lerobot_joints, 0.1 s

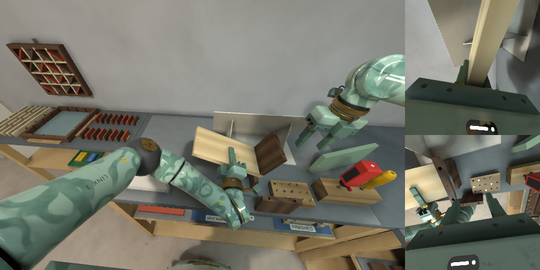R joints 104 62 -96 107 131 -103 76, 448 -301 286, 0 11 -99, 1 -99 -11, 60. L joints 73 -9 -124 88 39 -137 59, 477 -68 182, 100 1 -1, -1 40 -92, 18. Torso joints 387. Base. Head 5 46. Camera 131 6 625, 70 6 -72, 8 -100 0
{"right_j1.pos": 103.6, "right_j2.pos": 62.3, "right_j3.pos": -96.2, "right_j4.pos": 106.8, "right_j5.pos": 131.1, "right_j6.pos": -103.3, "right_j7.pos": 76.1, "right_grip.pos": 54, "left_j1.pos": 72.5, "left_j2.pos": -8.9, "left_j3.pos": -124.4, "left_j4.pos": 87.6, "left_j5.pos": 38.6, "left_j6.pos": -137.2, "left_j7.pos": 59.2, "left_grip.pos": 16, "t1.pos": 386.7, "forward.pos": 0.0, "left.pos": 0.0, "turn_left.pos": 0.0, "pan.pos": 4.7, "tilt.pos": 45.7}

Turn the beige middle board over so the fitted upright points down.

{"right_j1.pos": 104.5, "right_j2.pos": 68.2, "right_j3.pos": -96.1, "right_j4.pos": 104.9, "right_j5.pos": 132.3, "right_j6.pos": -108.2, "right_j7.pos": 71.2, "right_grip.pos": 57, "left_j1.pos": 77.7, "left_j2.pos": -6.9, "left_j3.pos": -120.2, "left_j4.pos": 95.4, "left_j5.pos": 44.2, "left_j6.pos": -142.9, "left_j7.pos": 47.0, "left_grip.pos": 0, "t1.pos": 386.8, "forward.pos": 0.0, "left.pos": 0.0, "turn_left.pos": 0.0, "pan.pos": 4.6, "tilt.pos": 45.7}
